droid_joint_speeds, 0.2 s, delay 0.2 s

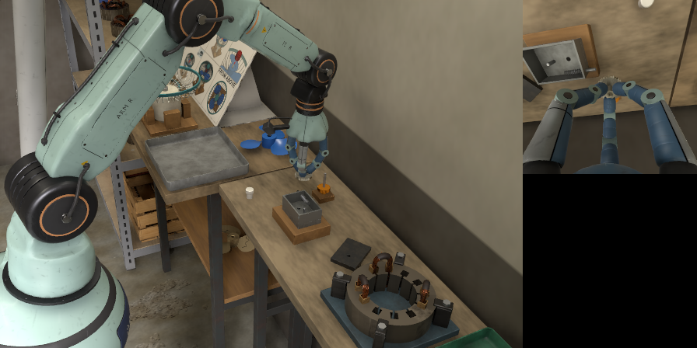R joints -25 29 89 -4 55 -37, 473 232 948, -2 0 -100, 43 90 0, 9, tips 0 -12 147, 11 6 146, -11 6 146. Torso joints 255. Base. Camera 143 -825 1659, 18 81 -55, 98 -20 2

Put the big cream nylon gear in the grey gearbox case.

[0.28, -0.21, 0.33, 0.04, -0.09, 0.25, 1.00, 0.000, 0.000, 0.000, 0.000, 0.000, 0.000, 0.000, 0.000, 0.000, 0.000, 0.000, 0.000, 0.00]
